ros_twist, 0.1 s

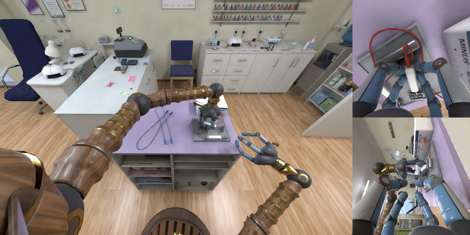R 577 -282 104, 63 78 1, -54 45 -71, 35, tips 0 -27 178, 27 0 179, 0 27 179, -27 0 179. L 720 -100 29, -1 0 -100, 90 43 -1, 34, tips 0 26 176, 23 -11 174, 3 -27 176, -27 7 176. Base. Camera 116 12 701, 68 12 -72, 17 -98 0

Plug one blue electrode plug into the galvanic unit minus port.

right_twist: {linear: {x: 0.000, y: 0.000, z: 0.000}, angular: {x: 0.00, y: 0.00, z: 0.00}}
right_gripper: {position: 0.036}
right_thumb: {thumb_x: 0.000, thumb_y: 0.000, thumb_z: 0.000}
right_index: {index_x: 0.000, index_y: 0.000, index_z: 0.000}
right_middle: {middle_x: 0.000, middle_y: 0.000, middle_z: 0.000}
right_ring: {ring_x: 0.000, ring_y: 0.000, ring_z: 0.000}
left_twist: {linear: {x: 0.000, y: -0.001, z: 0.025}, angular: {x: 0.00, y: 0.00, z: 0.00}}
left_gripper: {position: 0.034}
left_thumb: {thumb_x: 0.000, thumb_y: 0.000, thumb_z: 0.000}
left_index: {index_x: 0.000, index_y: 0.000, index_z: 0.000}
left_middle: {middle_x: 0.000, middle_y: 0.000, middle_z: 0.000}
left_ring: {ring_x: 0.000, ring_y: 0.000, ring_z: 0.000}
cmd_vel: {linear: {x: 0.000, y: 0.000}, angular: {z: 0.00}}
